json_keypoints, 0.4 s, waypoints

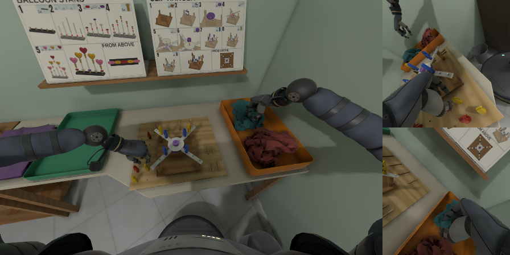R 564 -287 221, 0 0 -100, 95 32 0, 8, tips 15 31 125, 16 63 126, 6 44 74, -10 40 66, -21 39 60. L 390 218 99, 0 0 -100, -14 99 0, 7, tips 15 -31 124, 16 -63 126, 6 -43 74, -10 -41 66, -21 -39 60. Base. Head 0 49. Camera 128 0 636, 66 0 -75, 0 -100 0
{"right": {"points": [563.7, -286.9, 340.9, 550.6, -291.0, 220.9, 576.7, -282.3, 220.9], "thumb": [15.2, 30.7, 124.9], "index": [15.7, 63.0, 125.6], "middle": [5.8, 43.6, 74.1], "ring": [-9.8, 39.9, 65.8], "little": [-21.4, 38.7, 59.6]}, "left": {"points": [390.2, 218.3, 219.2, 387.9, 231.7, 99.1, 391.9, 204.6, 99.2], "thumb": [14.5, -30.7, 124.1], "index": [15.5, -63.0, 125.6], "middle": [6.2, -43.3, 74.2], "ring": [-10.2, -40.7, 65.9], "little": [-21.0, -38.8, 59.8]}, "base": [0.0, 0.0, 0.000], "head": [0.000, 0.853]}

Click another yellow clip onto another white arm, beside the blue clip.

{"right": {"points": [563.7, -287.0, 340.8, 550.7, -291.1, 220.8, 576.7, -282.5, 220.8], "thumb": [15.4, 30.8, 124.9], "index": [15.6, 62.8, 125.6], "middle": [5.7, 43.8, 74.1], "ring": [-9.8, 40.0, 66.0], "little": [-21.2, 38.7, 59.6]}, "left": {"points": [391.8, 218.2, 182.8, 389.3, 231.6, 62.8, 393.6, 204.3, 62.9], "thumb": [14.6, -30.5, 124.2], "index": [14.8, -62.8, 125.6], "middle": [6.1, -43.7, 73.8], "ring": [-10.2, -40.8, 65.9], "little": [-20.7, -38.7, 59.7]}, "base": [-0.1, 0.0, 0.000]}
